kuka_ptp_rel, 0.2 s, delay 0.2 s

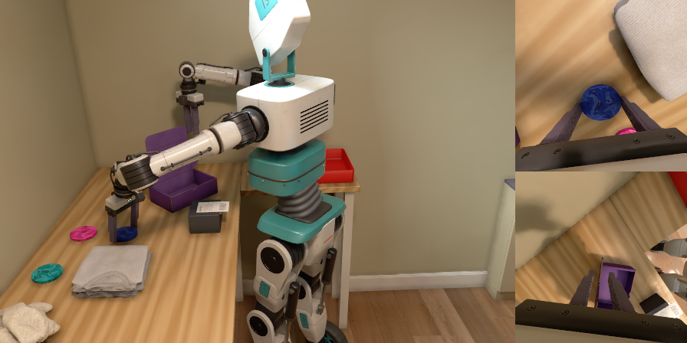R joints 90 8 -75 56 82 -103 -37, 573 -64 239, 0 0 -100, -99 10 0, 34. L joints 62 70 -84 98 68 -62 42, 469 412 16, 21 4 -98, -15 99 0, 92. Torso joints 402. Base. Camera -810 1212 873, 58 -71 -41, -79 -62 -4

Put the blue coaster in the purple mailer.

L: PTP_REL {A1 2.81, A2 2.53, A3 2.45, A4 3.72, A5 2.34, A6 -4.96, A7 -0.40}
L: GRIP(79.9)
